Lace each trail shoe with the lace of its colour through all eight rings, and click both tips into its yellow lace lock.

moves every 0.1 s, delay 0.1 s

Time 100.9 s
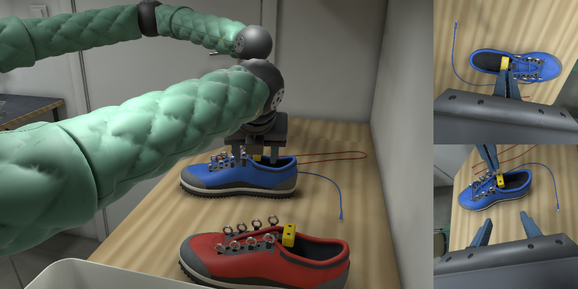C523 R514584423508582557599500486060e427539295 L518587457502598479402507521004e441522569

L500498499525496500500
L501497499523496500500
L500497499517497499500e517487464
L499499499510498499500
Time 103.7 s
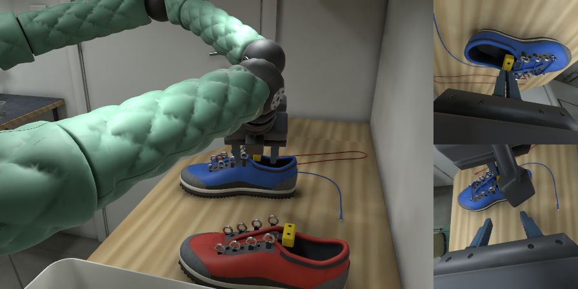C523 R514584423508582557599500486060e427539296 L519591456500596528401496514004e453510545

L499498499
L499496499
L499495499
hold
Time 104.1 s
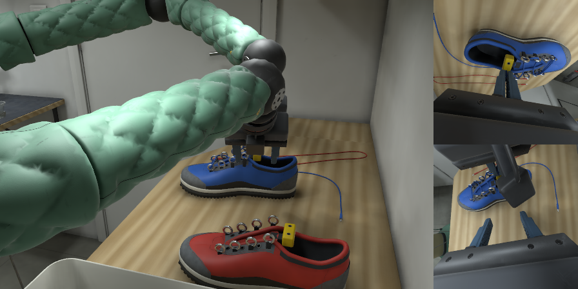C523 R515584423508582557599500486060e427539296 L519590456500596528401496514004e453510546

L498495499
hold
hold
hold
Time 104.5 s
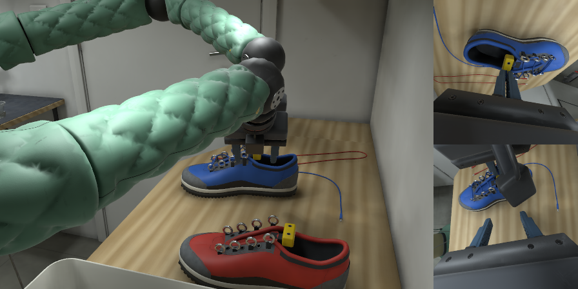C523 R514584423508582557599500486060e427539296 L519590456501596527401497514004e452509546

L499499500
L499500500
L498500500
L498500500501500500512
hold
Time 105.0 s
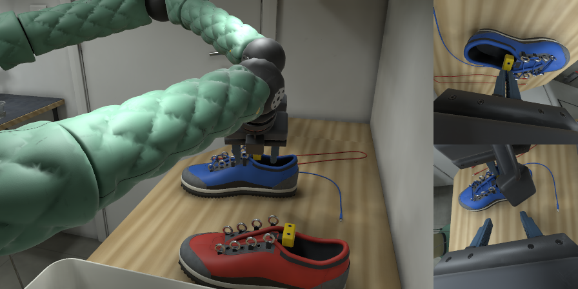C523 R514584423508582557599500486060e427539296 L519590456501596528401497514004e452509546

L498500499
L499499499
L499498499
L499495499
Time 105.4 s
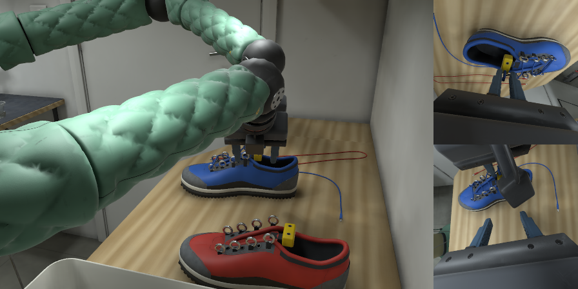C523 R514584423508582557599500486060e427539296 L519590456501596528401497514016e453510546

L499492500500500500520
L499486500
L499481501
L499477502e500491495
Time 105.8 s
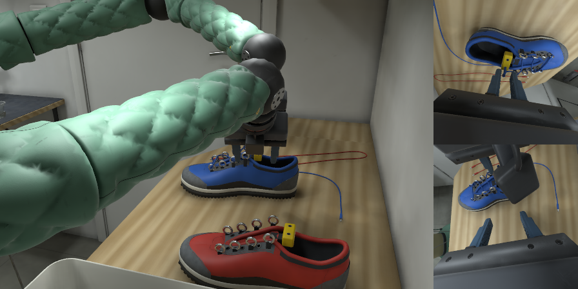C523 R514584423508582557599500486060e427539296 L519587456500596528401496514031e452509546

L499476504e500492496
L499480504
L500487503
L500493501
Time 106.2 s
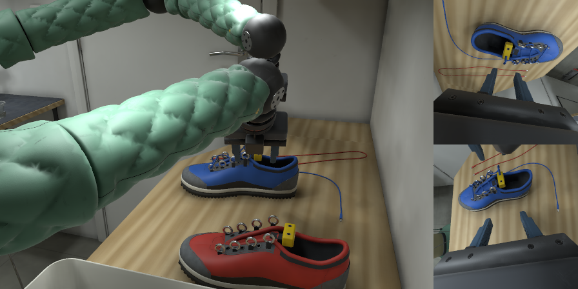C523 R514584423508582557599500486060e427539296 L519578458501596528401497514036e450504547

L499497500
hold
hold
R510498499497501500468 L497498509496500500500
R524499498493502501500 L495499522492501501500
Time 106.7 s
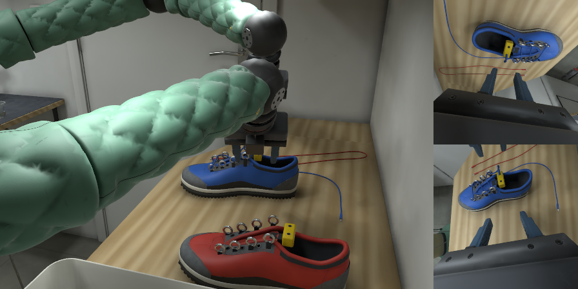C523 R514584423508582557599500486060e427539296 L520577458500596528401496514036e450504548

R539499500489504502500 L493501539487501501500
R552500500486505502500e527484555 L490502549482501502500e470523554
R559500499484505502500e530482567 L489501556480502502500e462526559
R559502497483505502500e529488576 L489500557479502502500e459528556
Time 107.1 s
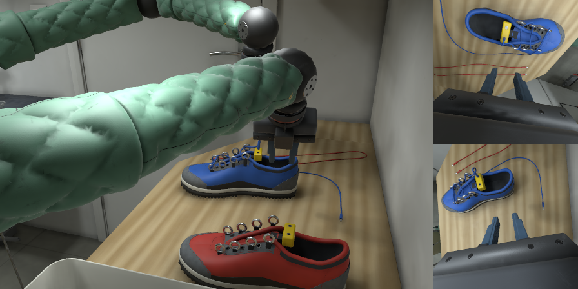C523 R531585422508590544598501482028e435533310 L517578473499599510401497516036e440510568

R551513496483506503500e525499579 L489500555479502502500e460530549
R543526495483506503500e521509580 L490499552480502502500e461526541
R534540494483506503500e518518581 L490499549482501502500
R523546495484505503500 L491499540485501502500
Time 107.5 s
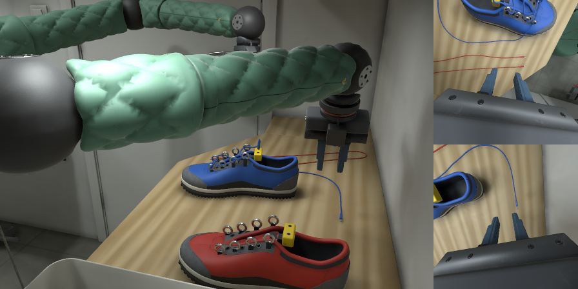C523 R554591420504598520596501474028e445530339 L513579498495598478402499520036e419521592

R512540495488504502500 L494498525490501502500
R503528496492503502500 L497497511
R500514495495502501500
R498504499 L498498499500500500500
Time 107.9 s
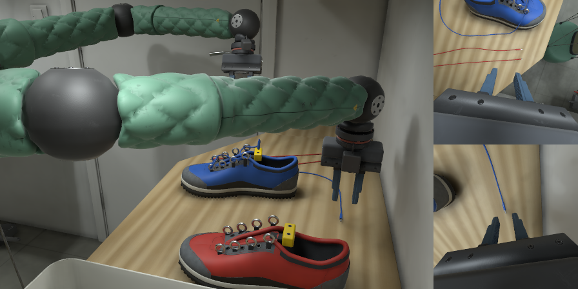C523 R561608419500600502595501468028e448537358 L511579511492593464402500521036e409526601

hold
hold
R498502499500499499486
R497506498
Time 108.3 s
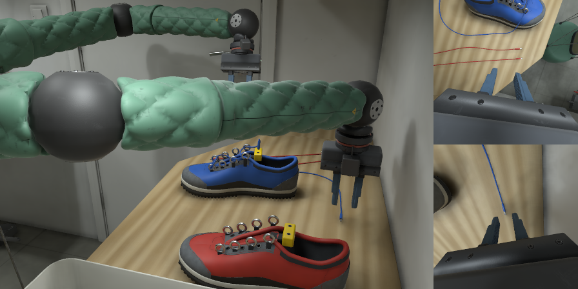C523 R561609419500600500595500467028e449538360 L511579511492593463402500521036e409527601

R496511497
R496514497500499500500
R497514498
R497512499e501513520
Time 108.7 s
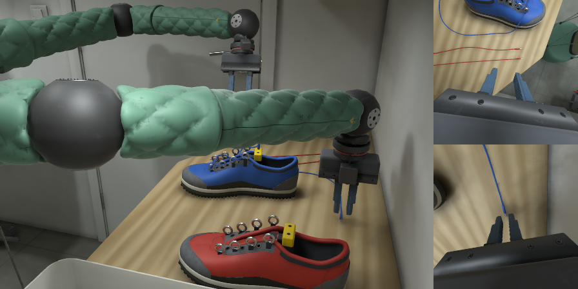C523 R561615418500600500595500469014e449541359 L511579511492593463402500521036e409527601

R497509499
R498504499
R498503499
hold
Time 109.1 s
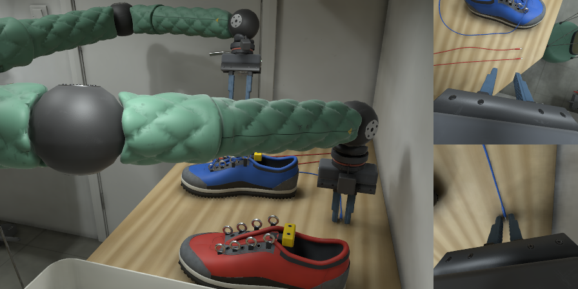C523 R560619418500600500595500469014e449542359 L511579511492593463402500521036e409526601

hold
R499498499500500500486
hold
hold
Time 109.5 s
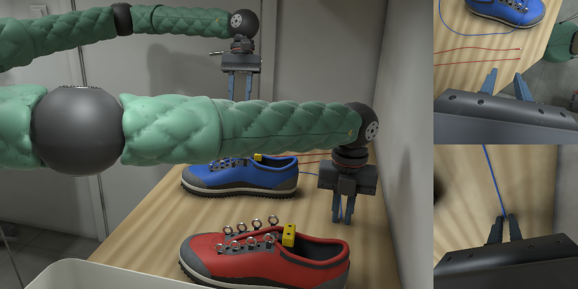C523 R561620418500600500595500469014e449543359 L511579511492593463402500521036e409526601

hold
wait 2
R498496499
R498491499
R498485500
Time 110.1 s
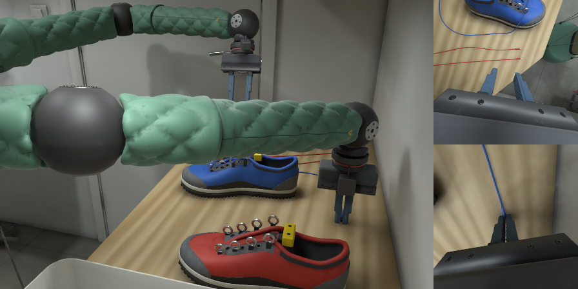C523 R561619418500600500595500469004e449542359 L511579511492593463402500521036e409526601

R499478503500500499500
R501475512500500497500
R504476526500499495500
R506477538500499493500
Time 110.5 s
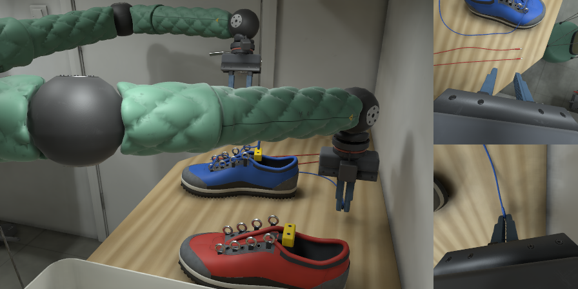C523 R561611421502600500595498469004e449538360 L511579511492593463402500521036e409526601

R508478547500499492500e500499555 Le507501495
R506480548500499491500e498498554
R502480548500498491500e496499549
R494481545501498491500
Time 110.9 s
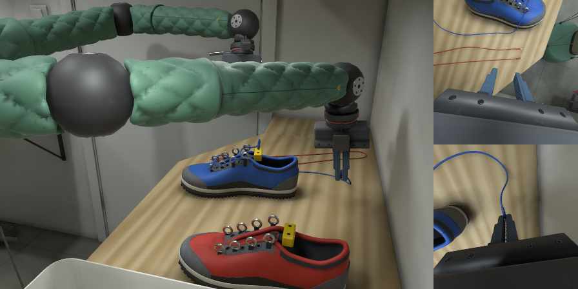C523 R565603440513599500595488471004e449534374 L511579511492593463402500521036e409526601

R484483544501499491500
R477485543500499491500
R474485544500498491500e497491516
R470484541501498491500e498487512
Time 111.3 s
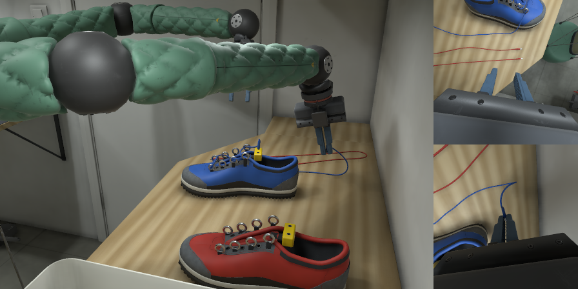C523 R560596460526596500593475473004e448528378 L511579511492593464402500521036e409526601

R465481534501499491500e498483505
R461480522501499492500e498482496 L497496496500500502500
R456477513500498492500e497478489 L495493489501499504500
R453476506500498492500e495474484 L492488480502497507500
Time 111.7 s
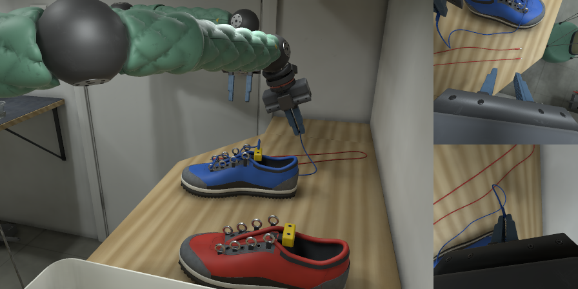C523 R546589476539592501589462474004e447516375 L511579511491593463402499521036e410526600

R453477503501499492500e495475487 L489483472502496510500
R452480498501499492500e494476485 L487480468502495512500
R452484490500499492500e493478481 L486480466502495514500
R452488484500499492500e493480478 L486481466502495513478
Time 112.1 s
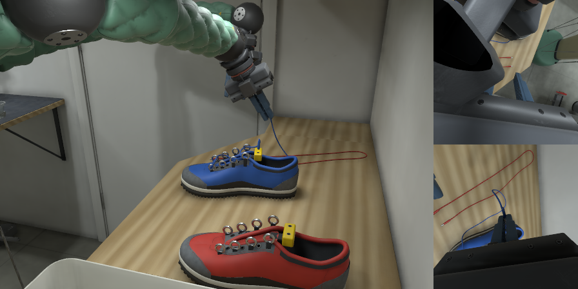C523 R526580478551586503584451476004e443501365 L507573500480592465402485515036e416522595

R452491479500499492500e492481477 L487484468502496511500
R455493478500499492500e493486479 L489490473501497508500
R459494480500499493500e494490483 L492498477500498505500
R470495486500499495500e496494489 L494503480
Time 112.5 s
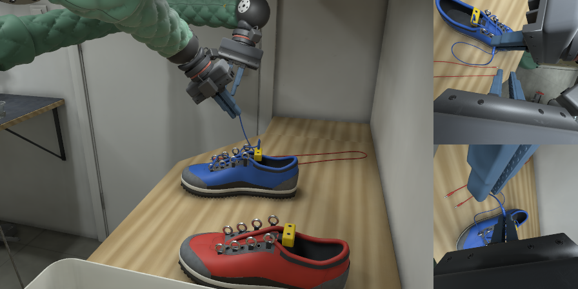C523 R505576471562578504577440477004e439489353 L501567487467588466406468508014e423518588

R483497492 L494506482
R492498496 L495506484
L497504488
L498501493
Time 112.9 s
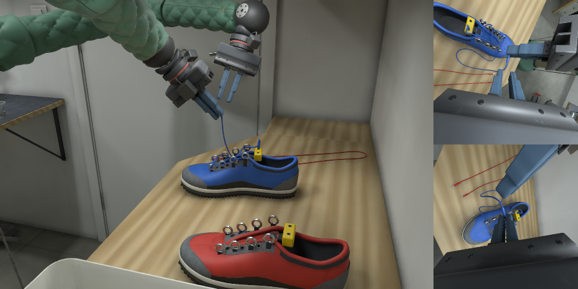C523 R497575467566575504574437478004e436486349 L499570479466588466406466507014e426518585

L498499497
hold
hold
hold
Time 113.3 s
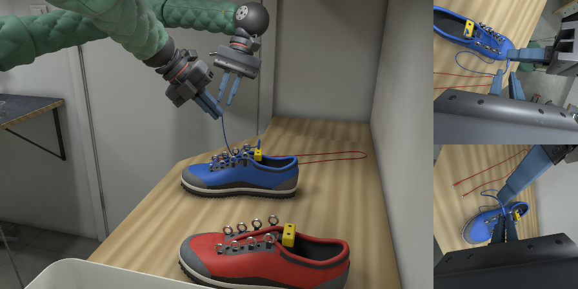C523 R497575467565576504574437478004e436486349 L499570477466588466406467508014e427519585

hold
hold
hold
hold
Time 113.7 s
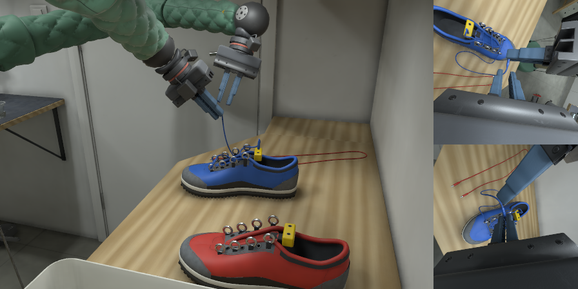C523 R497575467565576504574437478004e436486349 L499570477466588466406467508014e427519585

hold
hold
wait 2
L497501497501500500500
L496505494
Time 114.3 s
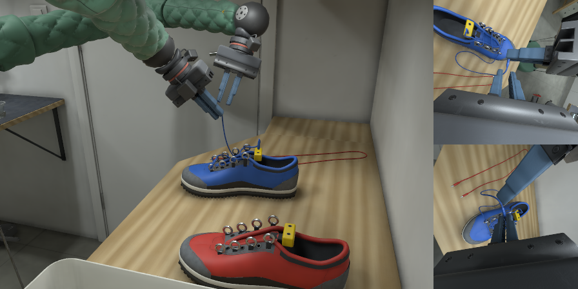C523 R497575467565576504574437478004e436486349 L499570477466588466406467507014e427519585

L494508491501501500500
L494509490
L495506493501500500500
L497502497501500500486
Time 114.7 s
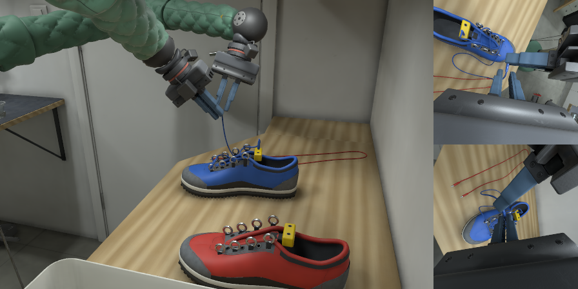C523 R497575467565576504574437478004e436486349 L497574474466588467406466508014e429520584

hold
hold
L499498499
hold
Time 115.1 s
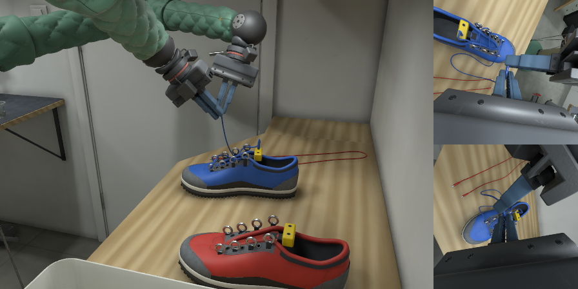C523 R497575467565576504574437478004e436486349 L497575474466588468406466508005e429520583

hold
R499499499500500499510
hold
R499498499500500500500
R499498499
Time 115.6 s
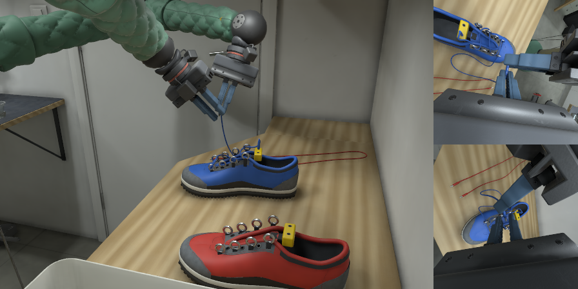C523 R497575467566575504574436478014e436486349 L497575473466588468406466508004e429520583

R498498498500500501522
R497499495502499503500
R497500490504497505500 L498500500500500498500
R497506482507494510500 L495506503502500494500
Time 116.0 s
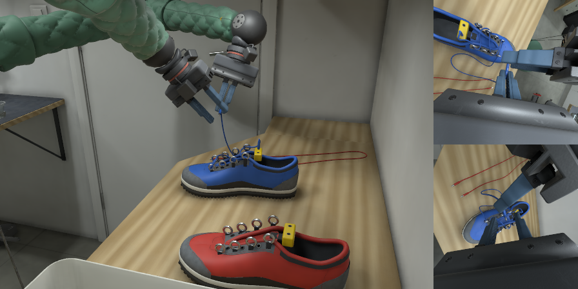C523 R496575466564577505576438478036e436486347 L497575474466588468406466508004e429520583

R496511477510492514500 L493512505504501488500
R497515475511491516500e500534454 L495519502506502482500
R497518475510490518500 L496523496507502477500
R497519475510490518500 L499520485508502474500
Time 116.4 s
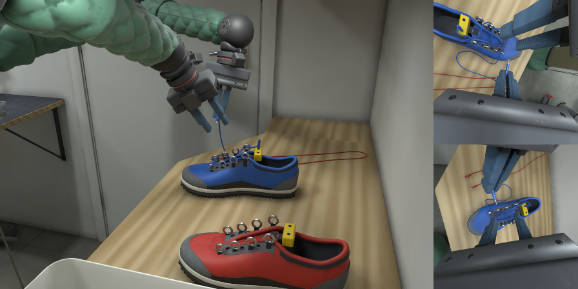C523 R496580457547585522588457480036e435496328 L495581475481594473402482508004e425520587

R497519476510491518500 L502515475508502474500e510495490
R498518474509491518500 L504514469507502475500e516494484
R497516475508491517500 L504514471506502478500e518498482
R497512481506493513500 L503513479504502485500e516503485
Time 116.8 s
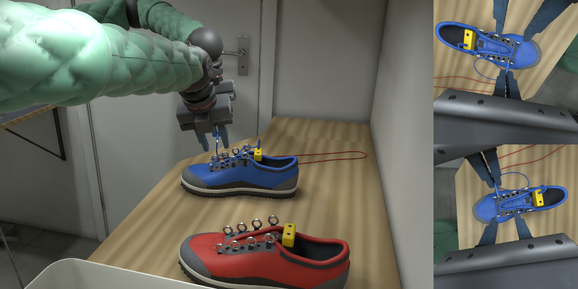C523 R495589446519590540598485489036e433513311 L496589466518597484403520511004e427518585

R497508488504495509500 L503511488502501492500e512504489
L502507495500500496500
L501504498
R498498499500500500500 L500500499500500500500
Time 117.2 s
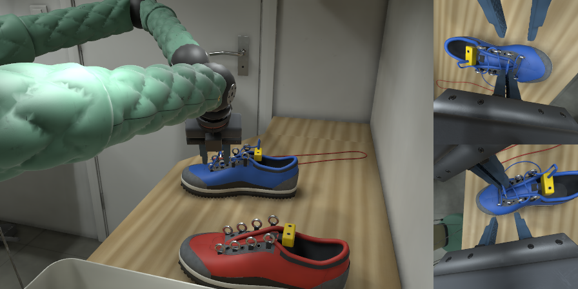C523 R494593441502588547600499496036e432524306 L498595459532594487407534514004e431518581

R499499498 L499499499
hold
hold
R499500501500500500478 L500499499
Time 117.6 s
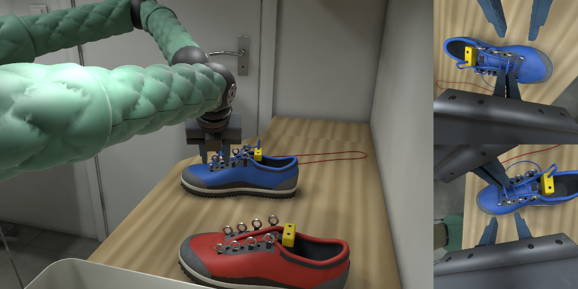C523 R494593440502588547600500496036e432524305 L498596459532594486407534514004e431519580

R500501502 L500500499498501500500
R501504504 L500502498496502500500
R502505505 L500503498495502500500
R502506506 L501503497495502501500
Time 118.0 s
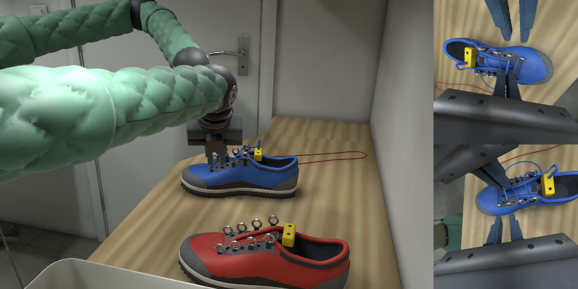C523 R494594442502588547600500496014e432525306 L498596459532593483407534514004e430520582

R502506505 L500503495494502501500
R502506505 L499503493495502501500
R503506505500501500500 L499502492497502500500
R502506505 L499501491
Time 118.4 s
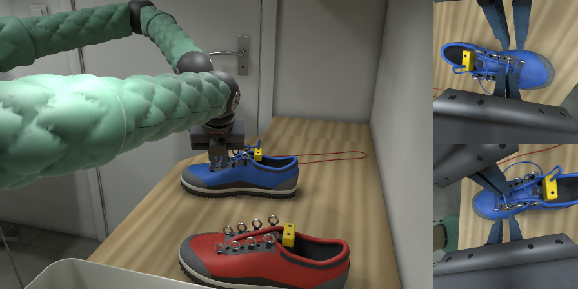C523 R496598444502588547600500496014e434527309 L499599457530592475407534514004e429523583

R502506503e505508509 L498501491
R502504502e504505508 L498500492
R501502501 L499500494
L499499496
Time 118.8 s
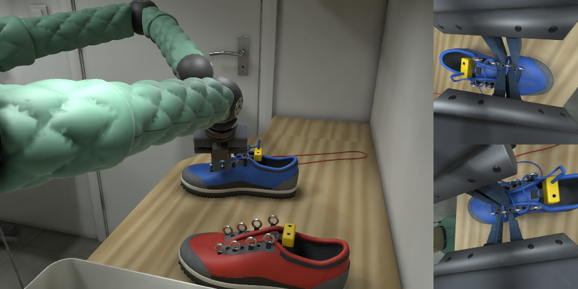C523 R497601446502588547600500495014e435528312 L499600454530592474407534514004e431523581

R499499500 L499498498
hold
R499499499500500500486
R499498499
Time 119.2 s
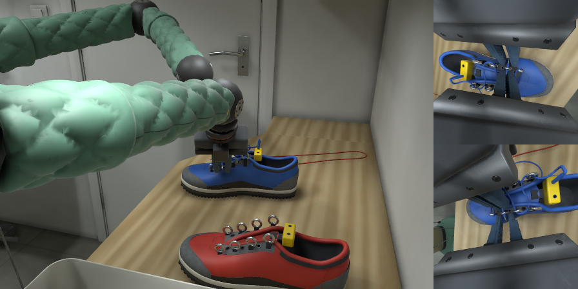C523 R498601446502588547600500495014e436529312 L499600453530592474407534515004e432524581

hold
hold
L499498499500500500510
hold
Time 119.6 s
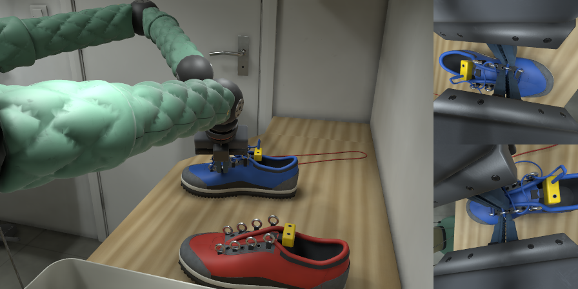C523 R498601446502588547600500495004e436529312 L499600453530592474407534515004e432524581

hold
hold
hold
hold
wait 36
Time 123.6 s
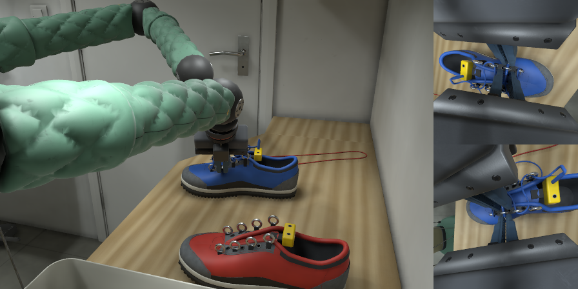C523 R498601446502588547600500495004e436529312 L499600453530592474407534514014e432524581

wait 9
R499499498499500500500 L498496500
R499499496498501500500 L497493501
R498498494495502500500 L496489504
R497498492491503500500 L495487507500500500522
R497497492489504500500 L496488511e494497506
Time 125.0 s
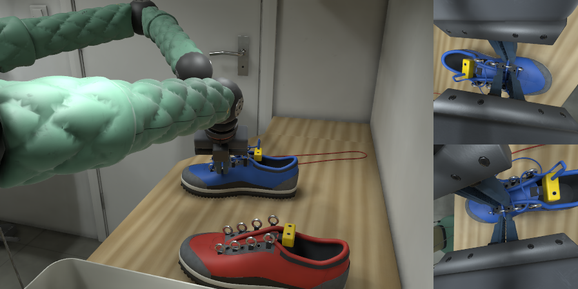C523 R498602445503590543600500494004e436527312 L498598454530592474407534514014e431523582

R498497493489504501500 L497490513
R499497494492503501500 L499492511
L499495507
R499498498499500500500 L499497502
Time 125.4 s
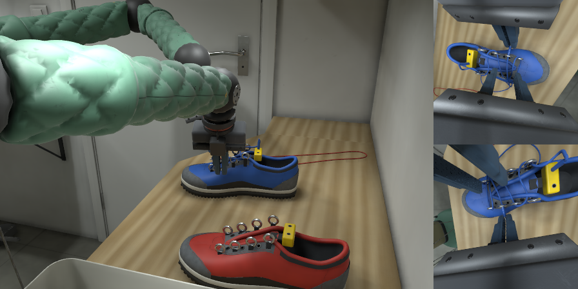C523 R497601442503596529599500488004e437519317 L497594459530592473407534514036e427522586

hold
hold
L499498500
hold
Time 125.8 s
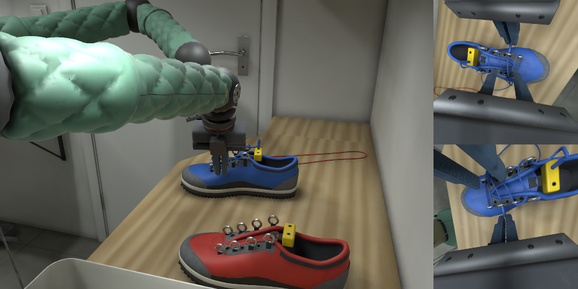C523 R497601442503596528599500488004e437518317 L497593460530592474407534515036e426522586

hold
hold
R498498497497501500500
R498497494494503500500 L499497502499500501500
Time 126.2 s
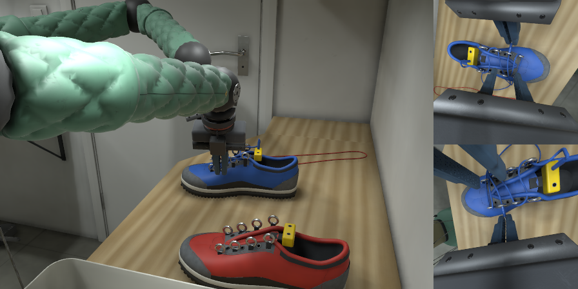C523 R497601442503596528599500489004e437518318 L497593460530592474407534514036e426522587

R497495492491504501500 L499494510498500502500
R496495489489504502500e504486518 L501491519497500504500
R495493488488504502500 L504489529495501507500
R496493487489504501500 L506488535494501508500
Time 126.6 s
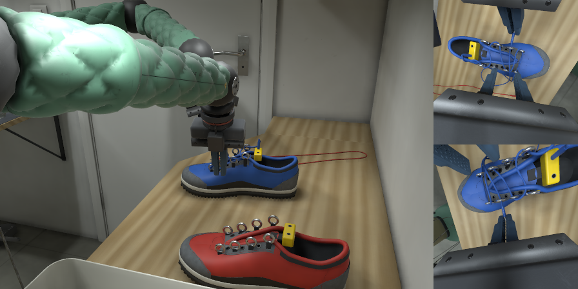C523 R496600439502599516599500483004e437512322 L498591465526592471406531513036e422523590

R497492488492502500500 L509489537493501508500e482507515
R497490490495500498500 L511491536493501509500
R499483494497497493500 L513491537493501509500
R501476499497494489500e496481504 L513491536493501508500
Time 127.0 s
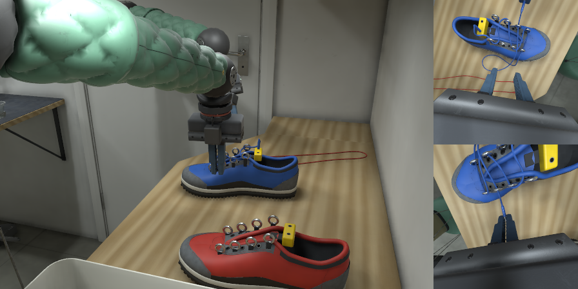C523 R495597434503600503598498480004e436505324 L502587481514591461403520513036e413526598

R501466505497493485500e494473508 L511491533494501507500
R501459512497494483500e494471512 L508493526496501506500
R503458522498496485500e497473522 L504495516498501504500
R506465532499498490500 L501497505499500501478
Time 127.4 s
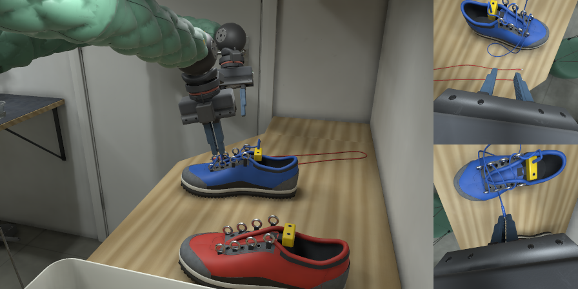C523 R496583436524597500597476490004e433492326 L508585496503588453401510513036e408528602

R508477542500499494500 L501499501
R510490548501500497500e514506547
R510505548504500500500e516516544
R509515546508500501500e518528535 L498498498
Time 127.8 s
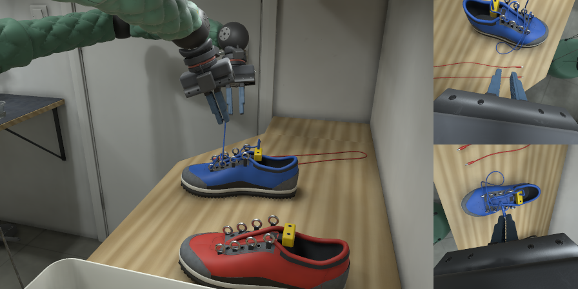C523 R500574454533594500594467492004e435487341 L509585497502588452401509513014e408529602

R507524539511500501500e518538523 L497499493
R506529530512499502500e516542514 L497502487
R505529521512498502500e513540507 L496505481
R504526514510499502500 L496506478
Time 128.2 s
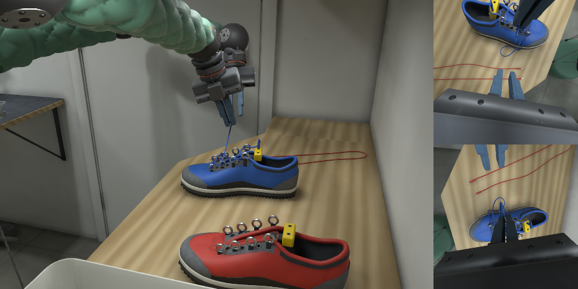C523 R504584472531594512595471488004e441498351 L508585495502588452401509513014e409529601

R502516508507499501500 L496504483
R501508504 L497502489
hold
R499499500501500500500
